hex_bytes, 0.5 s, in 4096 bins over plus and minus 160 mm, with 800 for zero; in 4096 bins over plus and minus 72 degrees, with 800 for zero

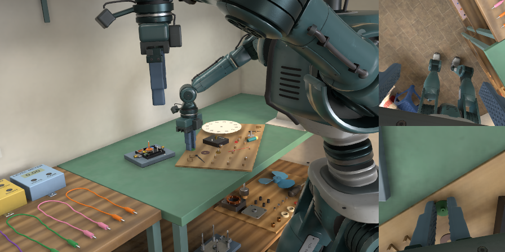R -25 549 1387, 0 100 0, 58 0 82, 17. L -63 161 694, 0 100 0, -3 0 100, 110. Base. Camera 571, -2 32 95, 100 5 0

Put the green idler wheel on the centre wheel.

7FE800805800800800E9B800800800800800800000800800800
